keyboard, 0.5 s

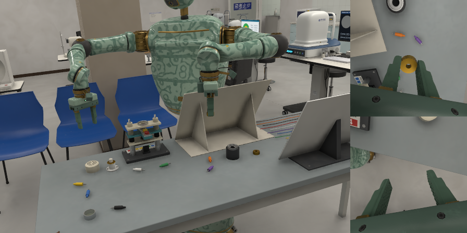R -402 448 1222, 1 100 -1, -67 0 -74, 60. L 106 380 1081, -1 100 -1, -3 -1 -100, 25. Base. Camera 603, -2 34 94, 100 7 0

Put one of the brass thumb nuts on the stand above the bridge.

R> a22 f8 w1 e5 L> a74 r88 w50 q41 l1 x25
